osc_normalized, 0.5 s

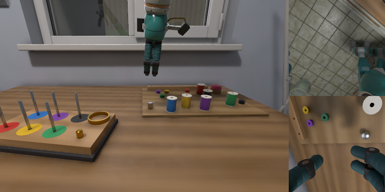R 501 -300 145, 36 -19 -91, -69 60 -40, 38, tips 0 -28 145, 12 27 147, -12 27 147. L 369 380 480, 0 0 -100, 0 -100 0, 126, tips 0 75 145, 12 -74 147, -12 -74 147. Base. Head -34 20. Camera 173 -52 194, 78 -53 -34, -56 -83 0

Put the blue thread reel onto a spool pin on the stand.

[-0.285, -0.146, -0.126, 0.261, 0.359, -0.328, 0.39, 0.000, 0.000, 0.000, 0.000, 0.000, 0.000, 0.000, 0.000, 0.000, 0.000, 0.000, 0.000, 0.000, 0.000, 0.000, -1.00, 0.000, 0.000, 0.000, 0.000, 0.000, 0.000, 0.000, 0.000, 0.000, 0.000, 0.000, 0.000, 0.000, 0.000]
